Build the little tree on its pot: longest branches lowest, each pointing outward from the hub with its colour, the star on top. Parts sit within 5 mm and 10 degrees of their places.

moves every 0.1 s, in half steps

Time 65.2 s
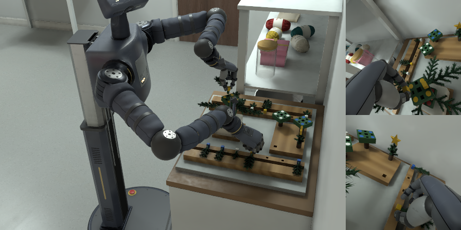C533 R563752564509596526594500467015t515525625i515568626m507543575r490540566l478539560e483692499 L544712615502600498412501453002t515465624i516442625m507455563r490457556l478459551e537663683

L501510502e498488505
hold
hold
hold
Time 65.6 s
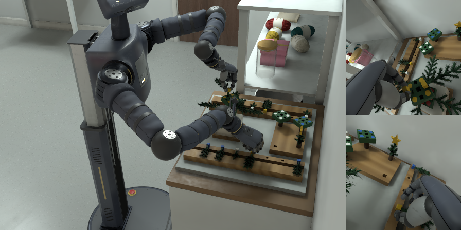C533 R563752564509596526594500467015t515525625i515568626m507543575r490540566l478539560e483692499 L544713615502600497411500454002t515465624i516442625m507455563r490457556l478459551e536662683

hold
hold
hold
L499500498504502499500e500492494
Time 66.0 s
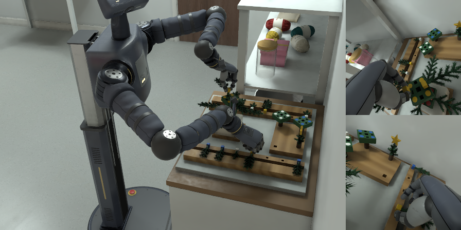C533 R563752564509596526594500467015t515525625i515568626m507543575r490540566l478539560e483692499 L544713615502600497411501454002t515465624i516442625m507455563r490457556l478459551e536662683

L499500496506502498500e499480490
L499502496e497476492
L500504500e497482497
L500506500e497486499
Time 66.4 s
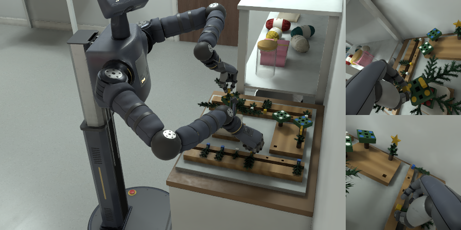C533 R563752564509596526594500467015t515525625i515568626m507543575r490540566l478539560e483692499 L544714615503600500411502455002t515465624i516442625m507455563r490457556l478459551e536658682

L501506502e497488499
L501508502e497488497
L498510501e497486499
L498512501e497486497
